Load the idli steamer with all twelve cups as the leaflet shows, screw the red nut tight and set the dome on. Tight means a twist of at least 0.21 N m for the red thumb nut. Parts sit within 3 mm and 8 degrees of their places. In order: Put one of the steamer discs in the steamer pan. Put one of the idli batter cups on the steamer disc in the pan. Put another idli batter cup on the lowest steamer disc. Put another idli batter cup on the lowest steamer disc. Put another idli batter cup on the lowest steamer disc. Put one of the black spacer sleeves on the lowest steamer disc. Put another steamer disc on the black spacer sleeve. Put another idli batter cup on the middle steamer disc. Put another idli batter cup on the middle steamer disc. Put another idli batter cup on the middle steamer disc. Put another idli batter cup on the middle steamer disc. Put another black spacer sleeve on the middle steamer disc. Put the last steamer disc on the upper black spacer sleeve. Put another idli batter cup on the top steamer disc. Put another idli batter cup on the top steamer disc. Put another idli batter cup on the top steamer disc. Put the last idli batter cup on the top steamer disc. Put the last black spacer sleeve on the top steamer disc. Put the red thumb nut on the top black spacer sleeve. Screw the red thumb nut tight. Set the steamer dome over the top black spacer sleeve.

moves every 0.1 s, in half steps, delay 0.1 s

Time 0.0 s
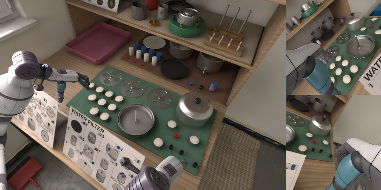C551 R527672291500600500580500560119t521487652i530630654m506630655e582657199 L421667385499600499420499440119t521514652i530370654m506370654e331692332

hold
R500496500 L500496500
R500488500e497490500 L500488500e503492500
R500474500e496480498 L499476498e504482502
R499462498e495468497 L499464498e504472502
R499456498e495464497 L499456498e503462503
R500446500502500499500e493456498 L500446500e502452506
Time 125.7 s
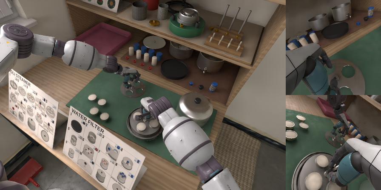C551 R512703377500600500478500597012t522541653i534572654m509574654e573643250 L490723452518597484434499425022t524472633i525413635m508446593e366614413

R500508500
Ri499496499m499493497
hold
hold
Rt501508498i500497499m500495498 L499524498t500499500i500502500
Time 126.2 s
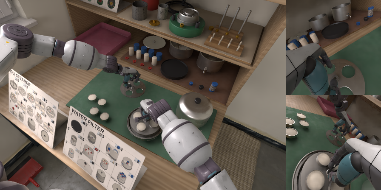C551 R512706377500600501478499597012t522541653i533572654m509574654e572644250 L490722452518597484434500425022t524472633i525413635m508446593e366614413

R500502500t500503500i500499500m500498500 L499544496503500500500t500495500i500505500e510524497
Rt500499500i500501500m500501500 L499546496i501505500
L501526502t500496500i501505500
Ri500501500m500501500 L500514500t500498500i501505500
R502498499t500499500i500501500m500501500 Lt500498500i500505500
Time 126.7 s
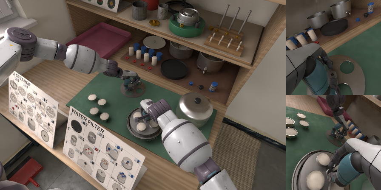C551 R512706377500600501478499597015t522539653i534573654m509575655e572644250 L490730451517597485434500425015t524467633i526418635m508446593e368618412

R502484499t500497500i500504500m500503500 Lt500498500i500505500
R508472501t500492500i500509500m500509500 Lt500497500i500505500
R541476507t500490500i500512500m500511500 L500500500t500497500i501505500
R575492507i500510500 Lt500501500i500501500
R589506481t500496500 Lt501497499i501503498m500500499
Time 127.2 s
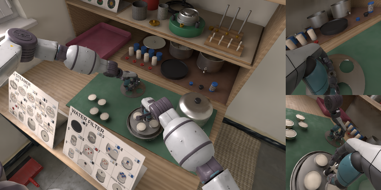C551 R515702377501600501478499597030t521533653i534582654m509583655e573642249 L490730451518597485434500425009t524464633i526424636m508446593e368619412

R586512453498502501500 Lt500493497i501507496m500501496
R579514432e513474417 Lt501489496i502510495
R571514426500502500500e512470413 L499498498m500500496
R567514421e508470411 L500486500t501489496i502511495m500500496
R564516421e502474414 L500470500m500500496
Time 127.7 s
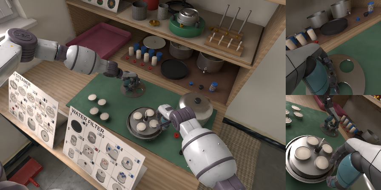C551 R537705365500600500479500598038t521529653i534587654m509587655e576636232 L490730451518597485434500425007t524463633i527425635m508446589e368619412

R564514421500502500500e499472416 L501432502m500500496
R564518421e498468418 L499404496m500500496
R563524420498502501500 L503394479
R560524425 L510402460498500501500m500500496e477446501
R546532440 L518424435e487460500
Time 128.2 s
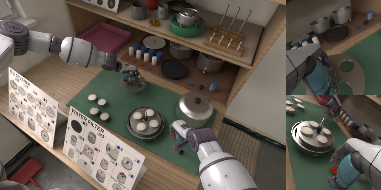C551 R555710343500600501480500598038t521529653i534587654m509587655e575627206 L491710449518597486434501425007t524462633i527425635m508446582e362607413

R531532460 L526440414e496474501
R517522480 L529456401m500498498e500488500
L529466399e508494501
L530470397e517496501
L529480393e524498503
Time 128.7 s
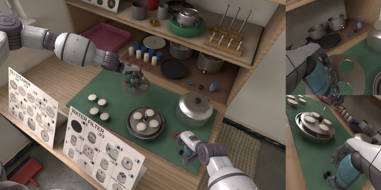C551 R561715335500600500480500598038t521529653i534587654m509587655e574626202 L496697428518597485435500424008t524462633i527425635m508444579e361603413

R500500500500502500500 L531482392e530500504
L532482393e537504503
L531484395e544506502
L529488393e551506501
L529492393e558508500
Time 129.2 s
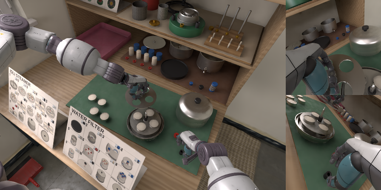C551 R561715335500600500481500598038t521529653i534587654m509587655e574626202 L505692398517597485435500424008t524462633i527425635m508444579e372604414

L529496396500500500500e562512499
L525506413e556518497
L518514438e540518497
L509510471e524510498
L502508490
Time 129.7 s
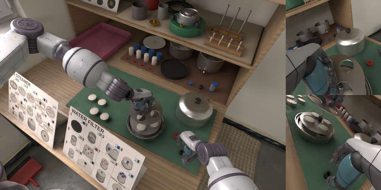C551 R561715335500600500481500598038t521529653i534587654m509587655e574626202 L511692377518597486435501424008t524462633i527425635m508444579e383607413

hold
hold
hold
L500502503502502499500
L498506507505506496500
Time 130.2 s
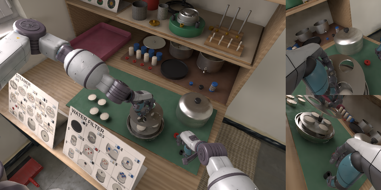C551 R561715335500600500481500598038t521529653i534587654m509587655e574626202 L512694376518597486434501425008t524462633i527425635m508444579e384608413

L497510505
L497510503
L500510500
L501510502
L500512500
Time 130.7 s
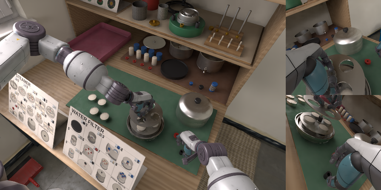C551 R561715335500600500481500598038t521529653i534587654m509587655e574626202 L511696377519597487433503426008t524462633i527425635m508444579e383610413

L500510500
L500512500
L500512500
L500512500e502502499
L500510500e500500500
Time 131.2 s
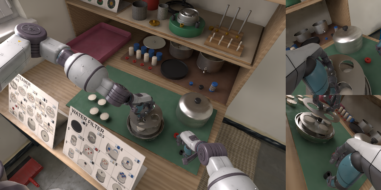C551 R561715335500600500481500598038t521529653i534587654m509587655e575626202 L511699377519597487433503426008t525462633i527425635m508444579e383612413

hold
hold
hold
R500500500
hold
L500510500502498499500
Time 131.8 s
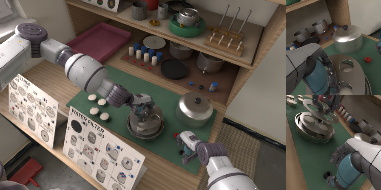C551 R561715335500600500481500598038t521529653i534587654m509587655e574626202 L511700377519597487433503426008t525462633i527425636m508444579e383613413

L500530500502494499500
L500540500
L500530500e506516498
L500512500
L500504500
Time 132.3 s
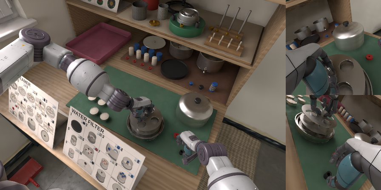C551 R561715335500600500481500598038t521529653i534587654m509587655e574626202 L511707377520597488435504424008t525462633i527425635m508444579e384617412

L500502500
hold
hold
L500502500t500495498i501506497
Lt500499500i500501500
L500502500t500501500i500499500
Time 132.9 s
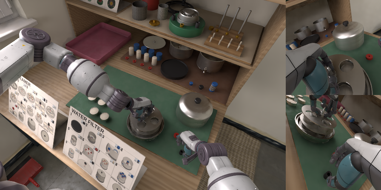C551 R561715335500600500481500598038t521529653i534587654m509587655e574626202 L511707377520597488435504424008t524463633i527425636m508444579e385618412

Lt500501500
Li500499500
L500498500t500501500i500499500
L496484501t500506501i499495499m500500501
L490472506500502500500t500509501i498489499m500501506
L464474520504512502500t500508500i499489499m500500507e456466507
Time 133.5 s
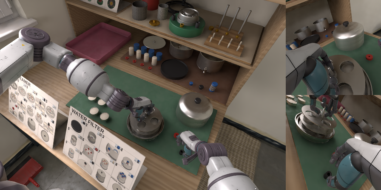C551 R561715335500600500481500598038t521529653i534587654m509587655e574626202 L511705377520597488434504425018t524469634i526418635m508444580e383616412

L436488533505526503500t500503499i499494500m500500507e421458507
L420496542507534505500t500499499m500500507e403456504
L419498543507536505500m500501506e402456500
L420498542507538505500t500499500m500501505e411452495
L423500542505538503500e417446492
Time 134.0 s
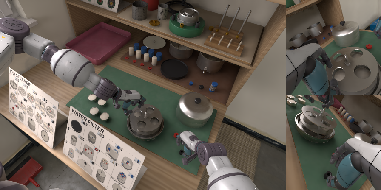C551 R561715335500600500481500598038t521529653i534587654m509587655e574626202 L492703387513599490416506446022t524472633i525412635m508445591e361605413

L423502542505538503500m500500502e430442489
L422502544507538505500e434438488
L422500544507538505500e440442486
L426504540507534505500e453454485
L454500526503522503500e474466491
